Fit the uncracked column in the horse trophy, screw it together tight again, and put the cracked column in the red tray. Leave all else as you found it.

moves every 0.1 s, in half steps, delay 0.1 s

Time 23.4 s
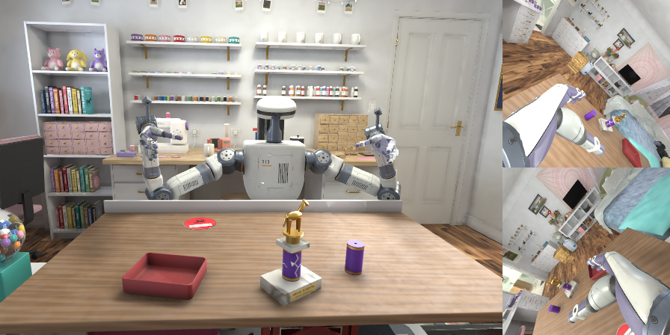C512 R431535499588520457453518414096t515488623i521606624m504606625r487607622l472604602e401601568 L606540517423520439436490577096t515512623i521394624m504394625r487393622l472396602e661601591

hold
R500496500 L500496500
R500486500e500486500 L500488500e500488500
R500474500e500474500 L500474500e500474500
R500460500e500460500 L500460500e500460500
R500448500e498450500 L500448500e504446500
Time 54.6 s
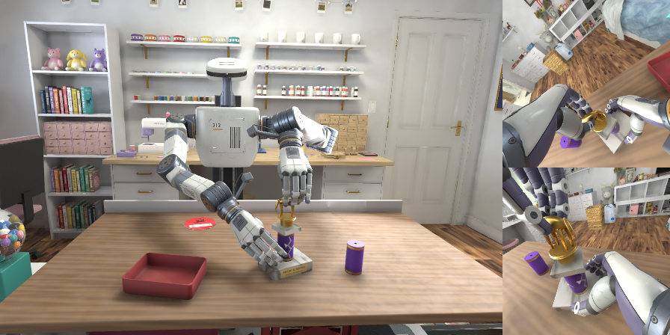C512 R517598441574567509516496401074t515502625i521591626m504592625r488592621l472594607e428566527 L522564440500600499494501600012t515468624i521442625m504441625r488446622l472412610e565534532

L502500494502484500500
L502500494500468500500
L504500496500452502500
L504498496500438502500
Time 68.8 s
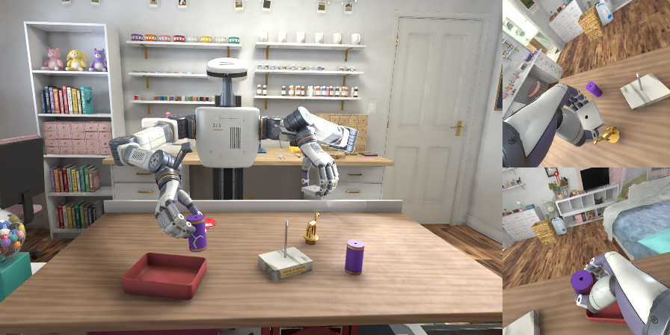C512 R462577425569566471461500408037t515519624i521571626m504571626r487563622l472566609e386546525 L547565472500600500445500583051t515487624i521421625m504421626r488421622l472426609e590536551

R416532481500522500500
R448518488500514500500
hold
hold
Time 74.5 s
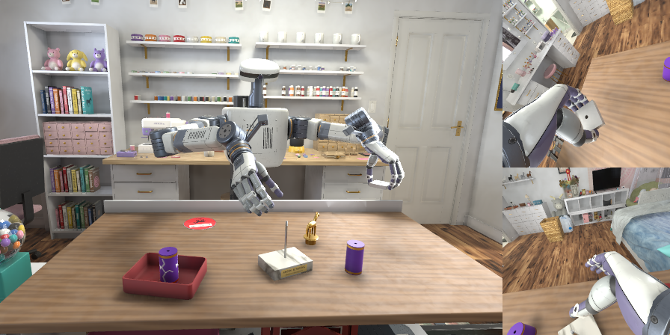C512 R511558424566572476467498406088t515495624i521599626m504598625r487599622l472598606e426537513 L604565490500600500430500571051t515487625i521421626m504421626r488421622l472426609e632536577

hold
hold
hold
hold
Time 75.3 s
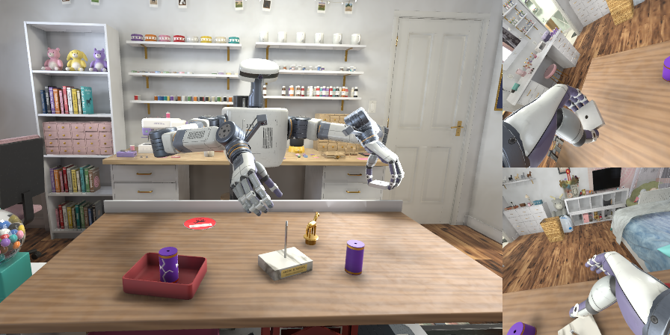C512 R512558424566572476467498406088t515495624i521599626m504598625r487599622l472598606e425537513 L605565491500600500430500571051t515487625i521421626m504421626r488421622l472426609e632536576

R580542520500492498500
R593548523501490496500
R601552527501488496500
R599552524499488496500
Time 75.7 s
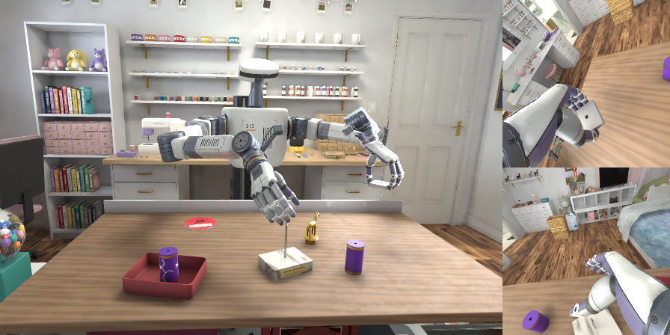C512 R527565428568570480473499404088t515495624i521599626m504598625r487599622l472598606e433540512 L605565491500600500430500571051t516487624i521421625m504421626r488421622l472426609e632536576

R601552527498490498500
R599552524500490498500
R599550526501490496500
R597550524501490496500 Lt500479497
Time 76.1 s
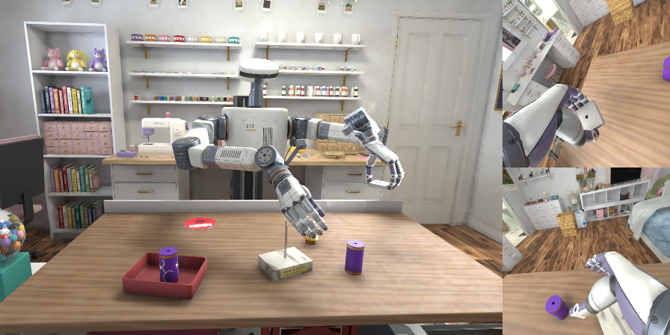C512 R546575433571569485480500402088t515495624i521599626m504598625r487599622l472598606e445545511 L605565491500600500430500571051t516487624i521421625m504421626r488421622l472426609e632536576

R587544524499490496500
R572536519498492498500
R543522511
hold
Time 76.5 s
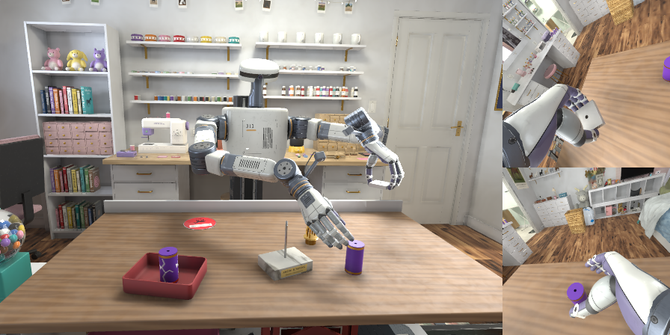C512 R561583437573568489486500401088t515495624i521599626m504598625r487599622l472598606e458550512 L605565491500600500430500571051t516487624i521421625m504421626r488421622l472426609e632536576

R500502500500500500500
hold
hold
R511518498t500512500i500489500m500488500r500489500l500490504
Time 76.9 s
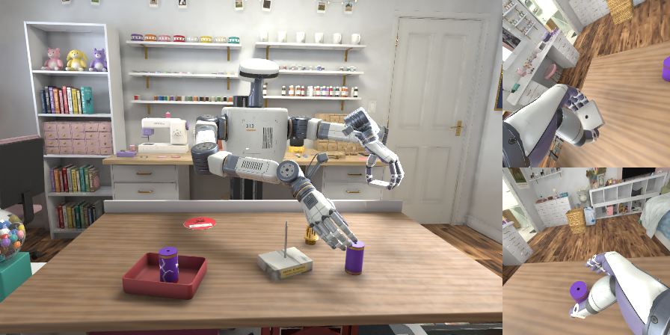C512 R562584438573568489486500401088t515495624i521599626m504598625r487599622l472598606e460551512 L604565491500600500430500571051t516487624i521421625m504421626r488421622l472426609e632536576

R521538496
R529556496t500511500i500490500m500488500r500490499l500490503
R526558495t500510500i500490500m500488500r500489499l500487501
R515558499t500511500i500489500m500488500r500489500
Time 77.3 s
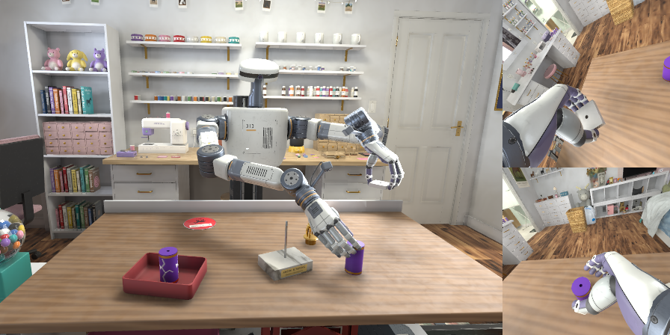C512 R566591437573568490486500401064t515507625i521587626m504586625r487588622l472587610e465553513 L605565491500600500430500571051t516487624i521421625m504421626r488421622l472426609e632536576

R506554501t500510500i500490500m500488500r500488500l500490499
R500534500t500509500i500488500m500489500r500488500l500491499
R500516500t500509500i500494500m500495500r500495500l500496500
Rt500501500i500493500m500499500r500495500l500496500
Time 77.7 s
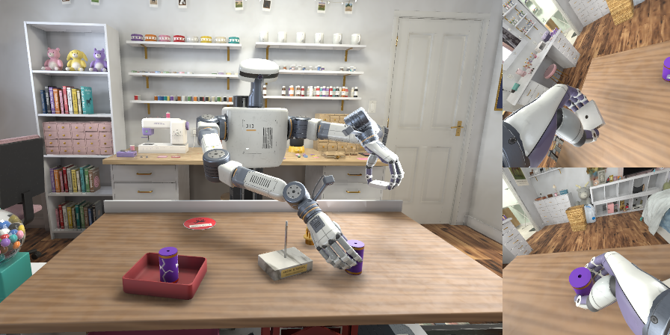C512 R568600437573567490486500401040t516518625i521573626m504572626r487573622l472573609e470557516 L605565491500600500430500571051t516487624i521421625m504421626r488421622l472426609e632536576

Rt500503499i500497499m500498499r500494500l500495500
Rt500511497i499493498m500495498 Lt499479497
Rt500520495i499490497m500494498l500497500
Rt500521496
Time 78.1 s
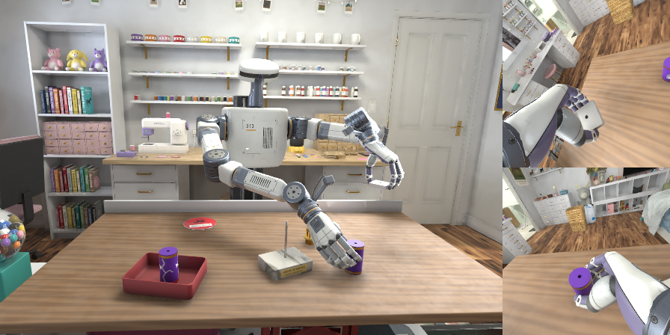C512 R568600437573568489486500401038t516518624i521571625m504571625r487567622l472568609e470557516 L605565491500600500430500571051t515487624i521421625m504421626r488421622l472426609e632536576

Rt501521496i500489498m500493499r500498500l500499500
Rt501520496
Rt500513498i500491499m501494499
hold
hold
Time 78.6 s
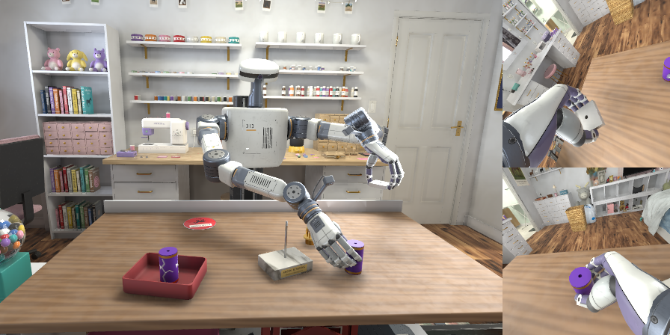C512 R568600437573568489486500401037t516519624i522571626m504571626r487565622l472567609e470557516 L605565491500600500430500571051t514487624i521421625m504421626r488420622l472426609e632536576

Rt500514497i499492498
hold
hold
R500468500
R500432498 Lt502479497
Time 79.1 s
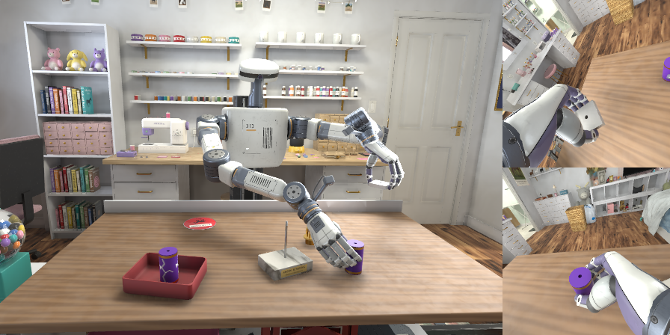C512 R568600437573568489486500401038t515519624i521571626m504571626r487565622l472567609e470557516 L605565491500600500430500571051t514487624i521421625m504421626r488420622l472426609e632536576

R500394498t501515497
R498382500m500494498
R500372502
R500374500
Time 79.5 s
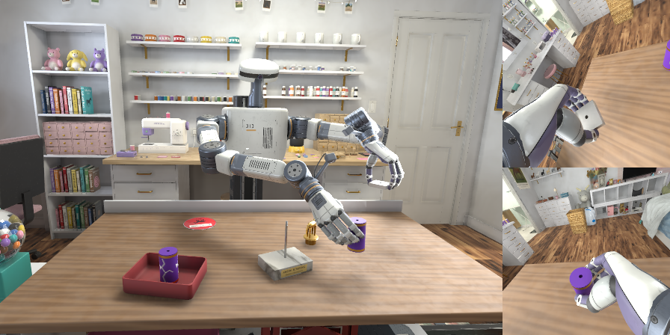C512 R568580437573567489486500401037t515519624i521571626m504571626r487565622l472567609e467549513 L605565491500600500430500571051t515487624i521421625m504421626r488421622l472426609e632536576

R500384500
R500404500
R500440500
hold
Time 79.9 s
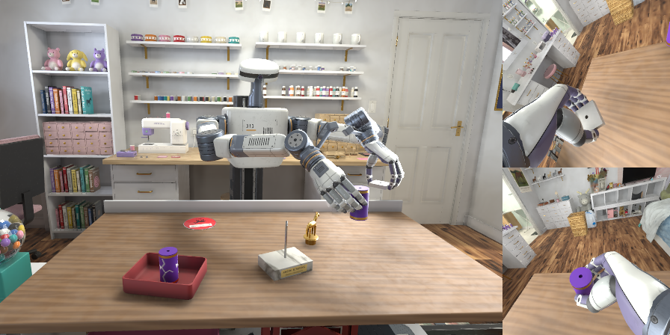C512 R567560437573568489486500401037t516519624i521571626m504571625r487565622l472567609e466538511 L605565491500600500430500571051t515487624i521421625m504421626r488421622l472426609e632536576

R500498500
hold
hold
B499496496
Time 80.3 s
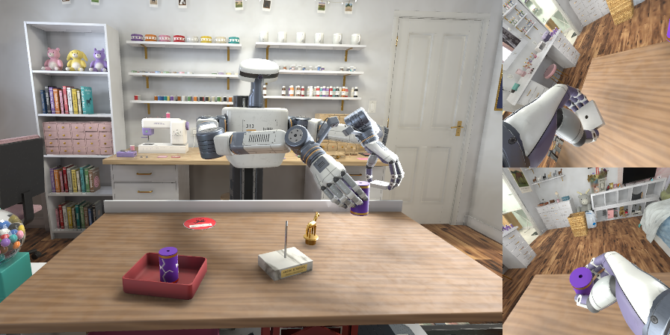C512 R568558437573568489486500401037t516519624i521571626m504571625r487565622l472567609e466537511 L605565490500600500430500571051t515487624i521421625m504421626r488421622l472426609e632536576

B497484485
B494468470
B491455457
B491447450
